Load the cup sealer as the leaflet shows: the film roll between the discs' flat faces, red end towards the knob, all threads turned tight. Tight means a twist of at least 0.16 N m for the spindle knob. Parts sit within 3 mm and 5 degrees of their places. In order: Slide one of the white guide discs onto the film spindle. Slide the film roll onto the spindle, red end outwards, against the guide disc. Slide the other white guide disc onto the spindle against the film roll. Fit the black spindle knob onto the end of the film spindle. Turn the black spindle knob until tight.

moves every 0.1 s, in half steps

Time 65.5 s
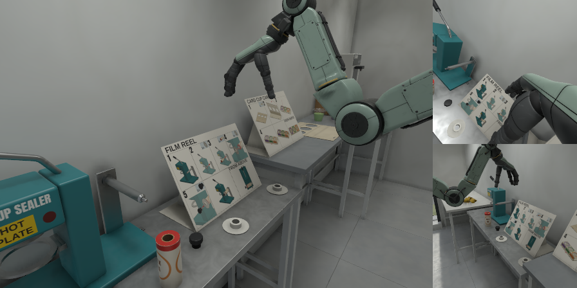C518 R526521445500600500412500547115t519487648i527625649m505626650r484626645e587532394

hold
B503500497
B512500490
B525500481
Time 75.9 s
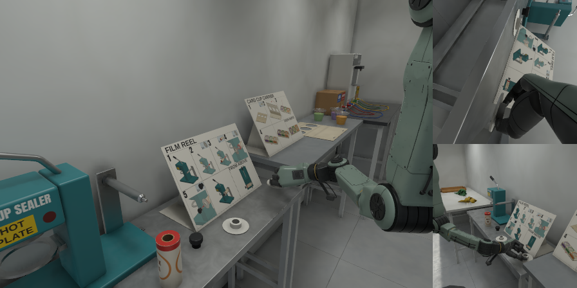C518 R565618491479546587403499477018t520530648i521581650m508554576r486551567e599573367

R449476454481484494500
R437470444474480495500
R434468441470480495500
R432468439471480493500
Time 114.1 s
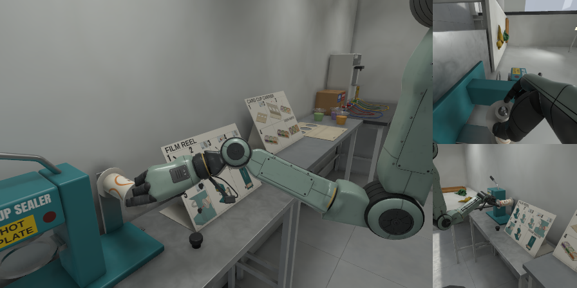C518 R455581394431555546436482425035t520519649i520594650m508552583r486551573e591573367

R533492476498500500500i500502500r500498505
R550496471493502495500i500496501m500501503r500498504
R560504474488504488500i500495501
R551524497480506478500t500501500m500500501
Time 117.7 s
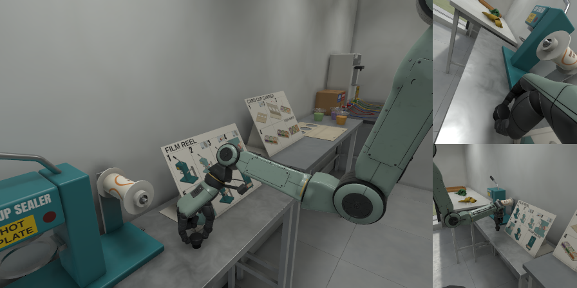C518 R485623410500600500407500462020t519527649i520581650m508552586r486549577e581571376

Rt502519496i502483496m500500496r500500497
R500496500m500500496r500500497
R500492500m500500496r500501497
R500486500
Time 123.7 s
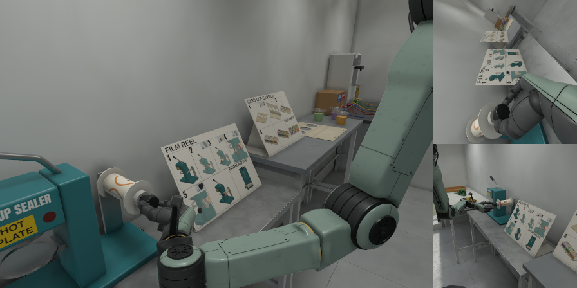C518 R462582388423498563555546569021t520527649i521581649m508554576r486551567e569568355

R496504499424500561500
R496502497426500562500
R496502499425500564500
R496502499425500564500t502522495i502482495
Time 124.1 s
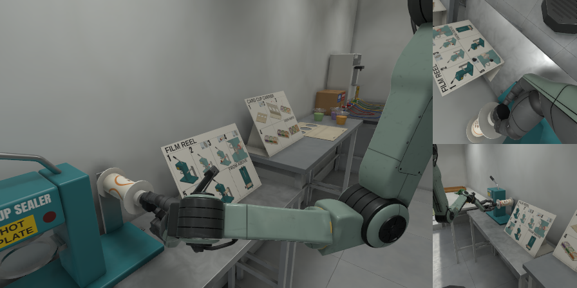C518 R462582388424498565520594526021t520527649i521580649m508554576r486551567e578571359

R496500497426498562500
R496500497428498562500
R496500499432498559500
R498498500454498540500
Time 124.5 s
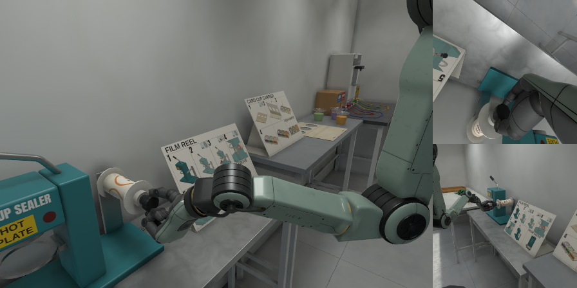C518 R461582388425499566474592472021t520527649i520580649m508554576r486551567e592573363

R498500500478498518500
R498500500
R498500500500500502500
hold
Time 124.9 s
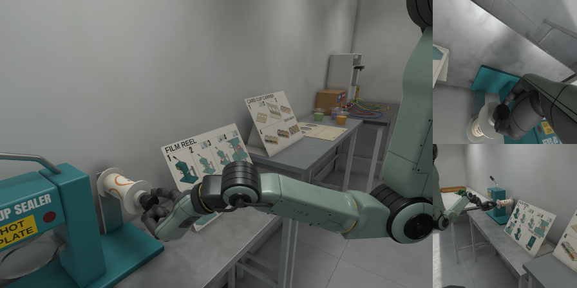C518 R461582388425499566466586463021t520527649i520581649m508554576r486551567e595573364

hold
R500500502500496498500t502516497i502486497
R499498504500494498500t501506499i501495499
Rt500499500i500501500
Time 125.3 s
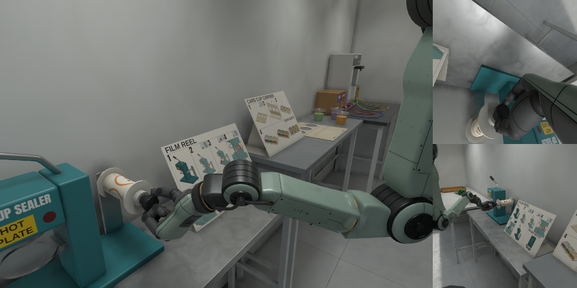C518 R461582388423500564468587462022t520527649i520581650m508554576r486551567e595573364

R500500502502500498500
R498500502505500495500t500499500
R498500502512500488500t500499500i500500499
R500500502536500470500t500497500i500502500
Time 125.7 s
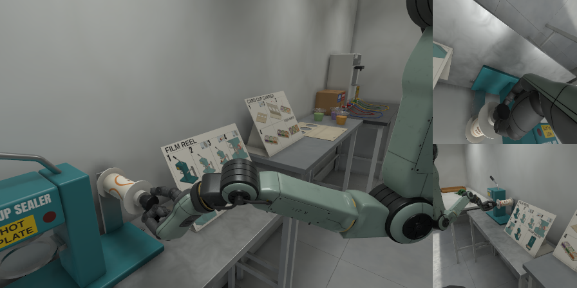C518 R461582388423500564470589464024t520525649i520583650m508554576r486551567e594573364

R500500502560500448500t500493500i500508500m500499504r500499504
R498502500573500436500t500494500i500509500m500499507r500498506
R498500500577500433500t500498500i500506500m500500507r500499506
R500500500580502431500m500500507r500499507
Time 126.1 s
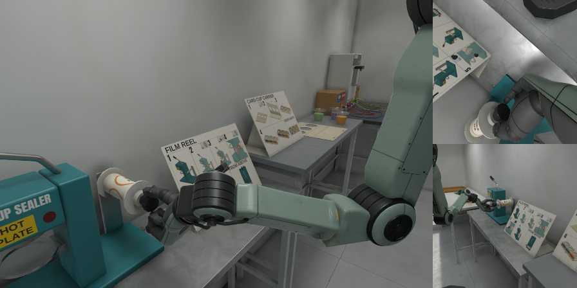C518 R461582388422500563509599510034t520519649i520591649m508553581r486550572e580571360

R502500500581502434500m500500506r500499506
R500498500581502434500m499499505r500499505
R500498500580502431500
R500500498580502431500m500500502
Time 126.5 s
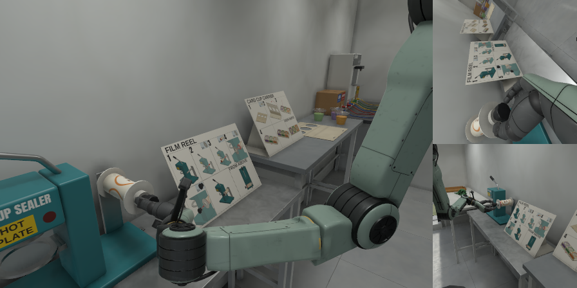C518 R461581388423501564555550566033t520520649i520592650m508552588r486549579e568568355

R500500498582502432500r500500501
R500500500579500433500
R502500502579500433500
R502500502581500434500
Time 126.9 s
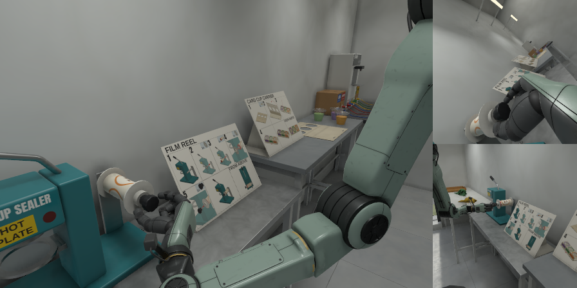C518 R461581388424501565562472573033t520520649i520592650m508553590r486549580e564566353

R502500500579500433500
R502502500579498433500
R502502502580498431500t500501500
R502502502581498434500t500505500i500497500
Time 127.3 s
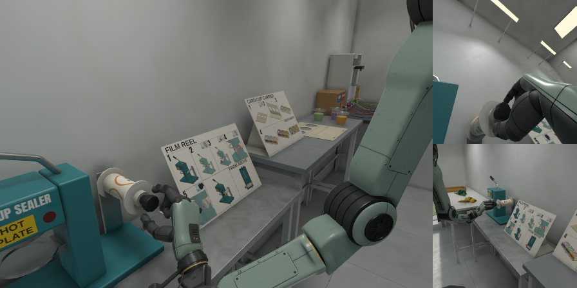C518 R461581388424501565529411535033t520520649i520592650m508553590r486549580e572569358

R502502500581496434500t500508500i500493500
R502502500575498436500t499510500i500490500
R504500501567498443500t499500500i499500500
R504500499553496457500t500504499i500497499m500500499r500500499
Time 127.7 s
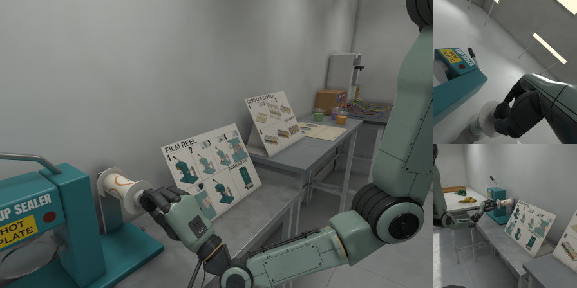C518 R461581388424500565482404479023t520528649i520586650m508553590r486549580e590572364

R504502501531498475500t500510497i501491498m500499496r500500496
R502502500t501517496i502484497
R500500500497498504500t501514497m500500496r500500496
R500500500478498518500i502485497m500500496r500500497
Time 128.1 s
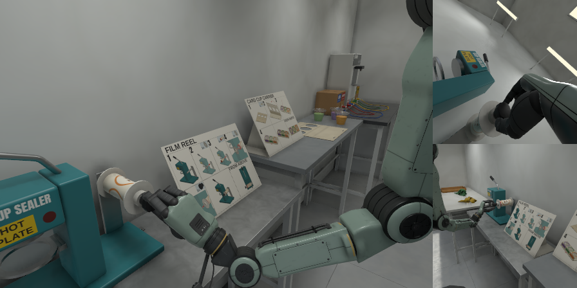C518 R461581388424499565473409467019t520530648i520585649m508552585r486549576e594573364

R500500500454500538500t501514497m500500496r500500497
R500500500438500552500m500500496r500501497
R500500500428500560500m500500496r500501497
R500500500423502565500
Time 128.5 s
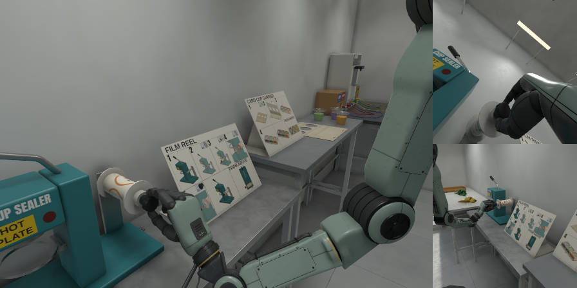C518 R461581388423500564509401510019t519530648i520584649m508552580r486550572e580571362

R500500500421504567500m500500497r500501497
R500500500419504566500
R500500500419502566500m500501498r500501497
R502500500419502566500
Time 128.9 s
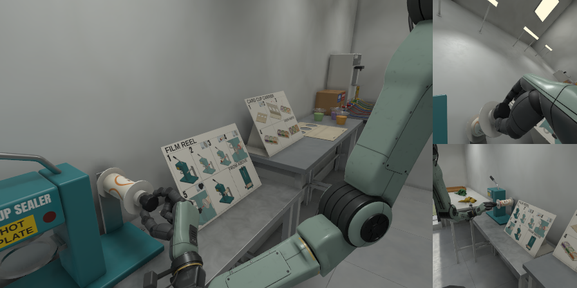C518 R461581388423499564548434557019t519530648i520584649m508552577r486551569e565567355

R502500500419502566500
R502500500419502566500
R502500500419502566500
R502502500419502566500
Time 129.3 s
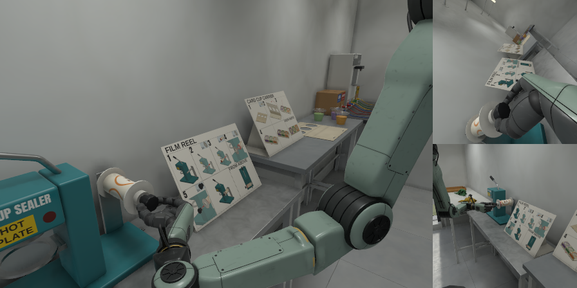C518 R461581388423500564564510576020t520530648i520584649m508553577r486551567e565567353

R502502500421500565500
R502502500421500565500
R502502500421500565500
R502502500421500567500
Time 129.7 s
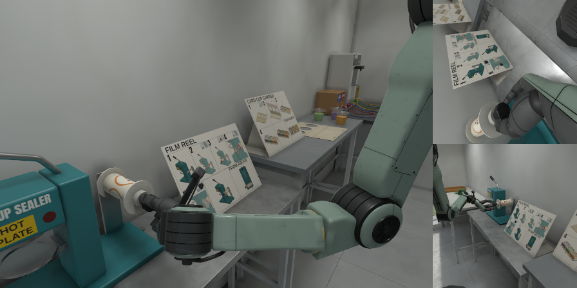C518 R461581388424500565534585541020t520529648i520583649m508553577r486551567e573569357

R502502500421500567500
R502502500421498565500
R502502500425498564500
R502502498432498559500t501512498i501491498m500501499r500501500
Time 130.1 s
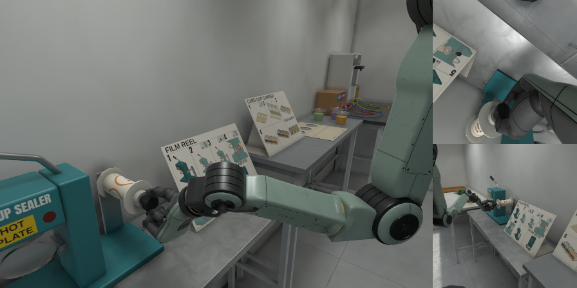C518 R461581388424500565485597482020t519528648i520583649m508553577r486551567e588572363

R502502498454498538500t501504499i501497499m500500499r500501500
R502502500481498517500t501500500i500501500m500499500r500499500
R502502500500498502500t501500500m500499501r500499500
R502500500514498490500t501500500i500501500
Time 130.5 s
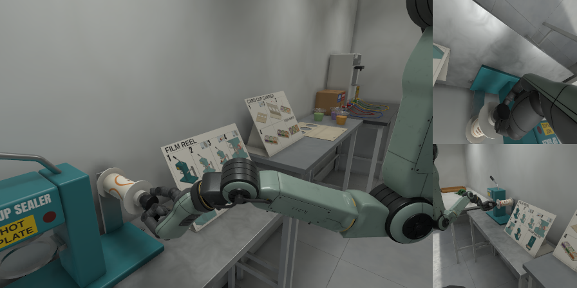C518 R461581388423501564469587462023t519526649i520584649m508553576r486551567e595573364

R500500502538500468500t501500500i500501500
R498502502560500448500t500498500i500503500
R498502500572500438500t500494500i500506501m500500504r500499503
R498500500579500433500t499494500m500500507r500499506
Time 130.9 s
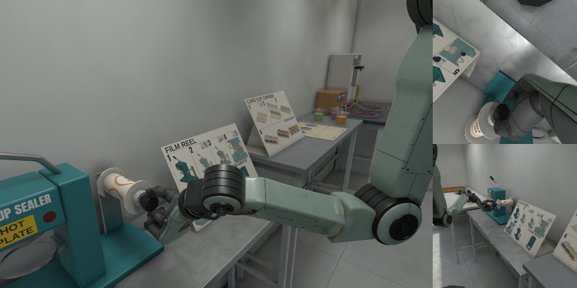C518 R461582388423501563502600502027t520523649i520587650m508553578r486550568e584572361

R498498502582502432500i499504501m500500507r500497508
R500498502582502432500t500499500i499502500m500500507r500499507
R500498502582502432500m500500506r500500506
R500498500580502431500t500501500
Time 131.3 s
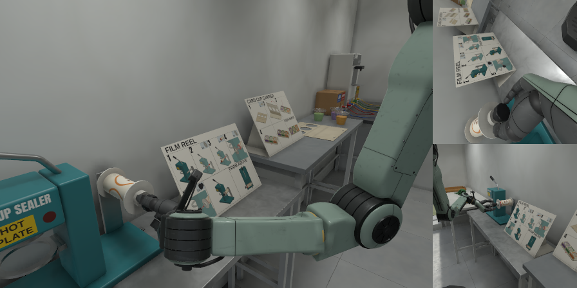C518 R461582388423501564543574552033t519520649i519591650m508552586r486548576e570569356

R500498500580500431500r500500502
R500498500581500434500
R500498502581500434500
R500500502580500431500
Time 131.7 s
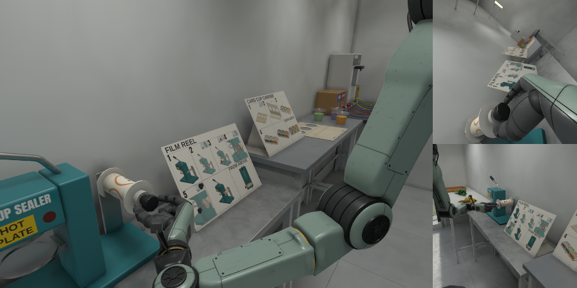C518 R461581388423501564564491576033t519520649i519591650m508552589r486549579e564566353

R500500502579500433500
R500500500581500434500
R502500500581498434500
R502502502579498433500t500501500i500498500
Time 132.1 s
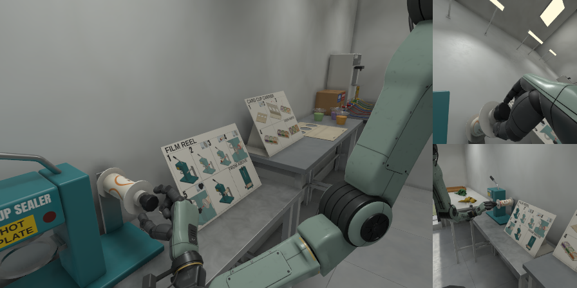C518 R461581388424501565540422548033t519520649i519591650m508552589r486549579e568568357

R502502502579498433500t500505500i500495500
R502502500582498432500t500508500i501492500
R502500500577496437500t500510500
R502500500569496444500t500504500i501494500
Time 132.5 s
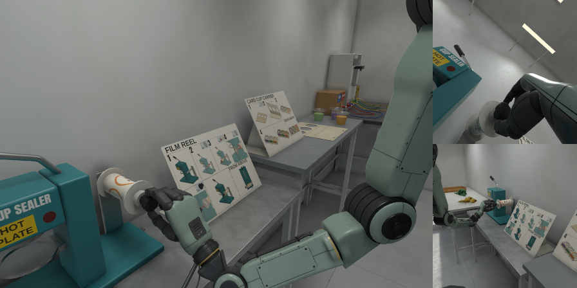C518 R461581388424500565493401491023t520527649i520586650m508552589r486549579e585572363

R502502500553498457500t500499500i500498500
R502502500531498475500t500505498i501492498m500500499r500500499
R502502500512498488500t500512497i501486497m500500496r500500496
Rt500516497i502483496
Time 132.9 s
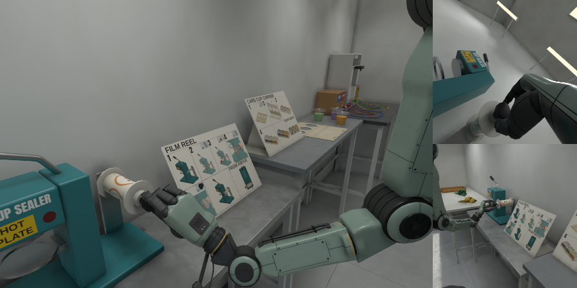C518 R461581388424500565472410466021t520529648i520584650m508553587r486549578e595573364

Rm500500496r500500496
Rt501515497i503482496m500500496r500500497
Rm500500496r500500497
R500502500500500502500m500500496r500501497
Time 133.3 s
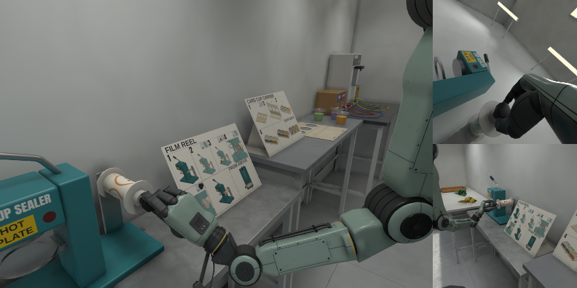C518 R461581388424500564471410466020t520530648i520584650m508553582r487549573e595573364

R500502498495500505500m500500496r500501497
R500502498478500518500
R500500500454500538500m500501497r500501497
R500500500438500552500
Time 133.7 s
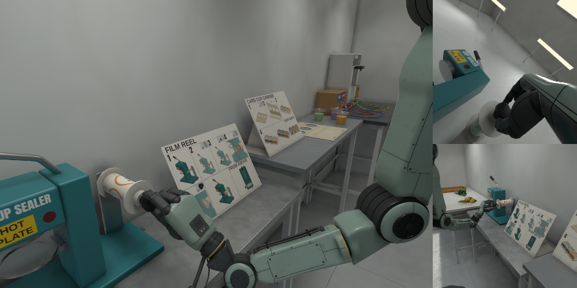C518 R461581388423499564487402483020t519530648i520584650m509553578r486550570e588572364

R500502500428502560500
R500502500423502565500m500501499r500502499
R500500500421502567500
R500500500418502568500
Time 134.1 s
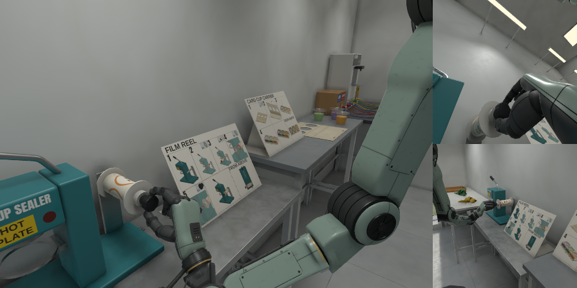C518 R461581388423499564533414539021t519529648i521584650m508554576r486552568e571569358

R500500498419502566500
R500500498419502566500
R502500498419502566500
R502500498419502566500
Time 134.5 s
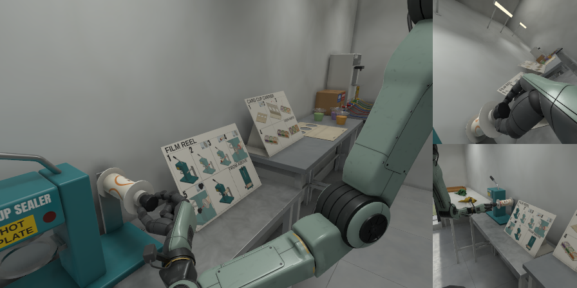C518 R461581388423499564561469573021t519529648i521583650m508555576r486552568e564566353

R500500498419502566500
R502500498419502566500
R502500498419500566500
R502500498419500566500
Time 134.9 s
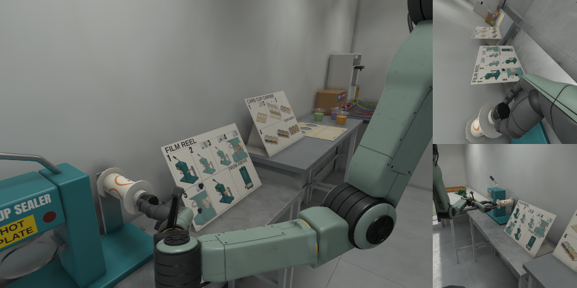C518 R461582388423500564553557563021t520528649i521583650m508555576r486552568e568568355

R502500498419500566500
R502500498421500567500
R502500498421500567500
R502500498421500567500
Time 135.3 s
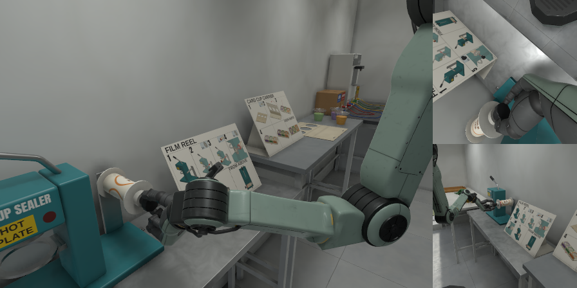C518 R461582388424500565510599512022t519528649i521582650m508555576r486552568e580571360

R502500498423498565500t503517496i501486496
R504500499432498559500t502513497i501489497
R504500499454498538500t501505499i501496499
R504500499481498517500t500499500i501500500
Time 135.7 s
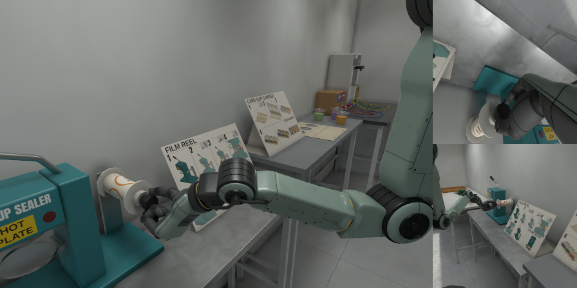C518 R461581388423501564470588464022t519527649i520582650m508555576r486552568e593573364

R502500500497498504500i500501500
R502500500512500492500t501500500
R500500502538500468500t501500500i500501500
R498500502562498448500t501497500i500503500
